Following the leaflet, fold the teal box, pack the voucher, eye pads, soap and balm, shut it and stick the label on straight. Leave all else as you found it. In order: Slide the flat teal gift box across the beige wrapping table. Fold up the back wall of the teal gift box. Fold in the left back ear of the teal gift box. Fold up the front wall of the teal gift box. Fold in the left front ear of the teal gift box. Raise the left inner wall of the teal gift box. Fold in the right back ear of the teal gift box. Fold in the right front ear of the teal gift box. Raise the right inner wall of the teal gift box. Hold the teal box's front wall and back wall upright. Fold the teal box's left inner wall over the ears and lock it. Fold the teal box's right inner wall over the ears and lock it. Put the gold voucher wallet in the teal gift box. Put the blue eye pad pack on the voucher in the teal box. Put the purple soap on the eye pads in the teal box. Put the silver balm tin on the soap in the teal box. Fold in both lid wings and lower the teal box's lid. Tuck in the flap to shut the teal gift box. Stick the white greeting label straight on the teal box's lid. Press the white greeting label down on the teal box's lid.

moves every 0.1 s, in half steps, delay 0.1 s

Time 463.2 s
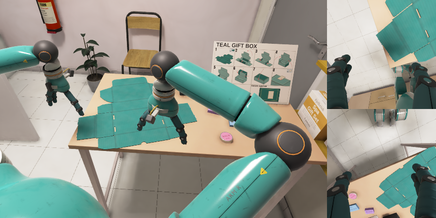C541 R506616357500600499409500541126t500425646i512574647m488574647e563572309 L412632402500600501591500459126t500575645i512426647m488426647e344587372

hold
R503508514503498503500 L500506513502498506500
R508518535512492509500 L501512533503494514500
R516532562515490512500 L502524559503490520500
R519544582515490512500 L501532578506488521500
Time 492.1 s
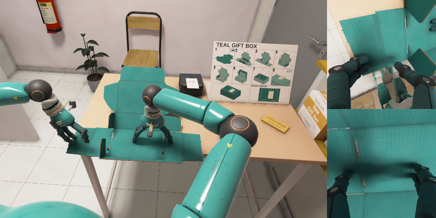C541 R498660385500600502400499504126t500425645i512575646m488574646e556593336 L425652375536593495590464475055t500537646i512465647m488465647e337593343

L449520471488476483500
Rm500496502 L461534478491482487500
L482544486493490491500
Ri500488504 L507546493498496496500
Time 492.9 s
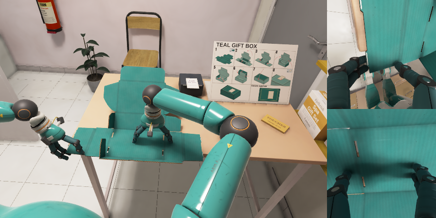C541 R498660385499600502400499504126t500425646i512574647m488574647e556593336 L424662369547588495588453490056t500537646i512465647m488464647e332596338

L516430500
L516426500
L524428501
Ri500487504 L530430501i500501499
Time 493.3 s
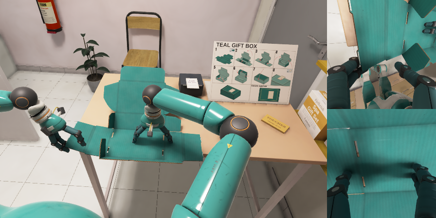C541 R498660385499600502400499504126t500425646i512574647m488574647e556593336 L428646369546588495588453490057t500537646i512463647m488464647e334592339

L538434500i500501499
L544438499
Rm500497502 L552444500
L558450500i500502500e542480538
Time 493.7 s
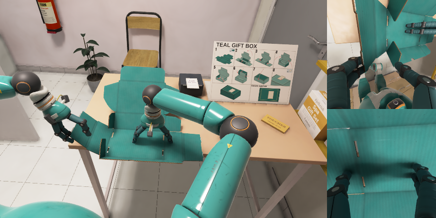C541 R498660385499600502400499504126t500425646i512574647m488574647e556593336 L437633369546588495588453490057t500537646i512462646m488464647e340589345

Re502506500 L564458499e548478539
Rt500512504 L568466499i500503500e555480540
Ri500487504 L570474500
Rm500497501 L574482500
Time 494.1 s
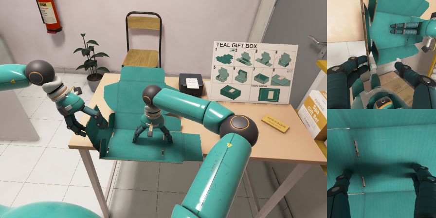C541 R498660385499600502400499504126t500425646i512574647m488574647e556592336 L452625368546588495588453490057t500537646i512462647m488464647e352585354

L576490498i500504500
Rm500497500 L576500498
L555492502502502502500i500504499
L515472510505506508500
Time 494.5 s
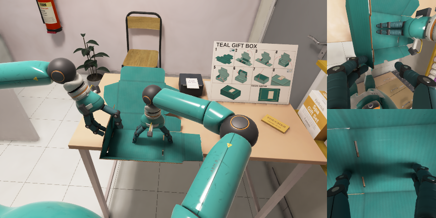C541 R498660385499600502400499504126t500425646i512574646m488574647e556592336 L466623368546589495588454489057t500537646i512463647m488464647e366583361

L486458518507510511500i500504499
Rt500511504 L476456519509512511500e505474491
L486474520511514513500t500501500i500501500m500499500e514478497
R504532483 L506504519514520517500i500498501e535488508
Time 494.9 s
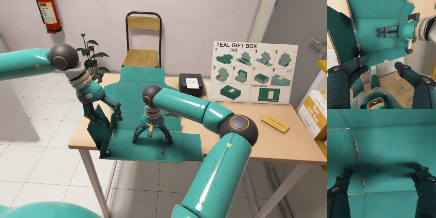C541 R498660385500600502400499504126t500425645i512574646m488574646e556592336 L463615371537593497590463479056t500537646i512466646m488464647e369578361

L520528520516526518500t500502500i500496501
R504532481i500487504 L524536520518528518500m500499500
R504532479 L522536518518528516500i500497500m500498500
R504532479 L520538516520528514500t500501500
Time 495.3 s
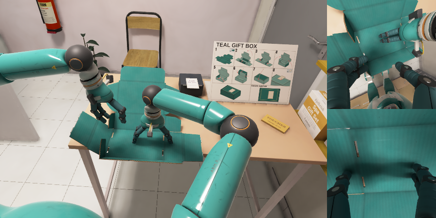C541 R498660384500600502400499504126t500425646i512574646m488574646e556592336 L467622375525597503588479457059t500539646i512463647m488463647e379578364

R504532479m500498502 L518544514520528514500t500501500i500498500
R504532477 L513554511519528512500
Ri500486504 L511566509517526510500t500502500m500499500
R502534482 L507578507517522508500i500499500e511524511
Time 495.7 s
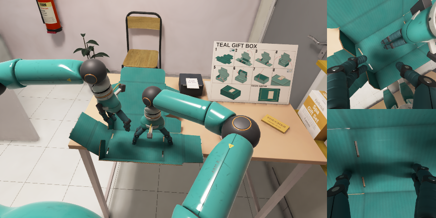C541 R498660383500600502400499505126t500425646i512574646m488574647e557592335 L469633378517598513578494438062t500540645i512461647m488461647e384582367

R502534482 L505588510515520506500i500499500m500498500e507528511
R502532480 L505592510515520504500e507532511
Rt500511504 L505580508510516503500i500499500
Rm500498500 L502554504504508502500
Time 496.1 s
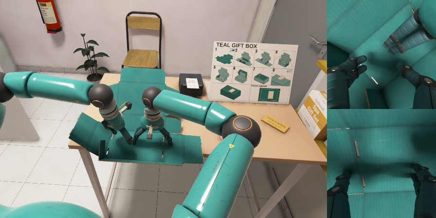C541 R498660383499600503400499505126t500425645i512574646m488574647e557592335 L470652380516597520568504427064t500541645i512460647m488460647e386588369

Ri500487505 L500536502
Rt500510504 L500530500
Rm500498500 L502530500
L502530500
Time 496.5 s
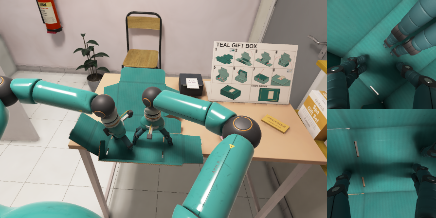C541 R497660383499600502400499505126t500425646i512574647m488573647e557592335 L471658380516596521568504426064t500541645i512460647m488459647e387591370

R504524483 L500534500
R508508483 L498534502t500502501
R510490485m500499501 L498534502m500502501
R509474491t500507502i500489503m500500501 Lt500503501
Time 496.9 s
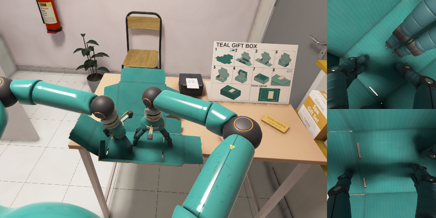C541 R499658380500600500400500504122t500431648i512567649m488572647e558592334 L471658380517596521567504426064t500540645i512460647m488458646e386592370

R506472499t500501500i500496501m500501500 Lm500503502
R502484504t500494497i500508497 Lt500504502
Rt500492497i500511496m500501499 Lm500504502
Ri500510497 Lt500504502
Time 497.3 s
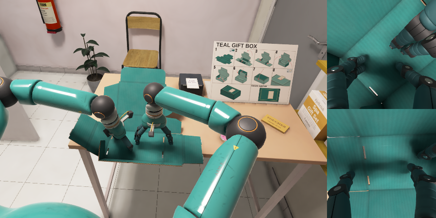C541 R499654380500600500400500504125t500429647i512568649m488573647e559590333 L471658380517596521567504426064t500540645i512460647m488458646e386592370

Rt500496499i500506498m500501500 Lt500505502m500504502
Rt500498499
Lt500505501m500505501
R503506506 Lt500506501
hold
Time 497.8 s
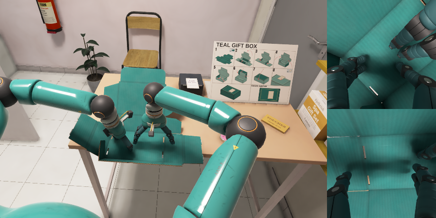C541 R499654380500600500400500504126t500425645i512574647m488574647e558590333 L471658380517596521567504426064t500540646i512460647m488459646e386592370

R503504506
hold
Lt500506501
R502502502t500503500i500497500m500497500
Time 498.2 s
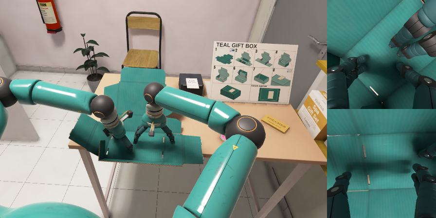C541 R499655381500600500400500504126t500425645i512574647m488574647e558591334 L471658380517596521567504426064t500541645i512460647m488459646e386592370

R510500501498512502500t500504502i500497501m500497501
R520494500498526504500t500502500i500499500m500499500e515490486
R524492499498534504500t500503501i500498501m500499501 Lt500506501m500505502
R524492499498534504500t500512503i500491503m500491503
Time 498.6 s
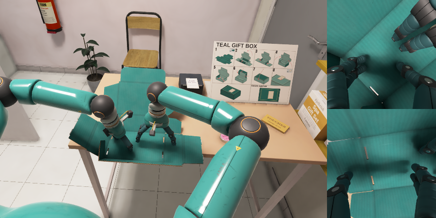C541 R503653380498600500402498520126t500428646i512572647m488572647e561589331 L471658380517596521567504426064t500541645i512460647m488459646e386592370

R524494499498534504500t500503499i500496499m500497499
R526492501498534504500t500501498m500496498
R526492501498534504500t500498498i500501498m500501498 Lt500506501
R526492501498534504500t500501499i500498499m500498499
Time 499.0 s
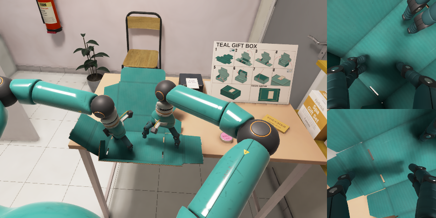C541 R508651379495600500411496544117t500433646i512567647m488566647e565589327 L471658380517596521567504426064t500541645i512460647m488460647e386591370

R524492499500534504500t500503500i500496500m500496500
R524492499500534504500t500504500i500495500e518490478 Lt500507501m500504501
R526492499500534504500t500504500i500495500m500496500e516488478
R528494501498534504500t500505500i500496500m500496500
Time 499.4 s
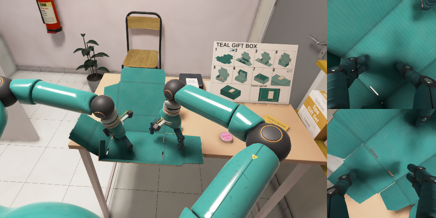C541 R513649379492600502425493566108t500437646i512561647m488562647e569587323 L470658380517596521567504426064t500541645i512460647m488460647e386592370

R528496503498534502500t500502500i500495500m500496500
R531498505498534502500t500504500i500495500m500496500
R533500505498534502500i500495500m500496500
R535502506498534500500t500505500i500495500m500496500
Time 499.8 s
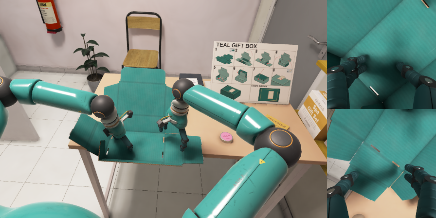C541 R519648379491600503445492583098t500442646i512556647m488557647e572587319 L470658380517596521567504426064t500541645i512460647m488460647e386592370

R535506508498534498500t500507500i500495500m500495500
R533506510496532498500t500504500i500495500m500495500
R534506512496532500500t500507500i500495500m500495500
R532506513496534500500t500503500i500495500m500495500e502496496
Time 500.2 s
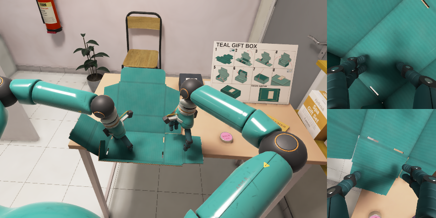C541 R526648381493600503467495594087t500448646i512550647m488552647e574587317 L470658380517596521567504426064t500541645i512460647m488460647e386592370

R528506513496534500500t500507500i500495500m500495500
R524506514496532500500t500503500i500495500m500495500
R524508516496532500500t500507500i500495500m500495500
R522506518494534501500t500503500i500495500m500495500 Lm500503501
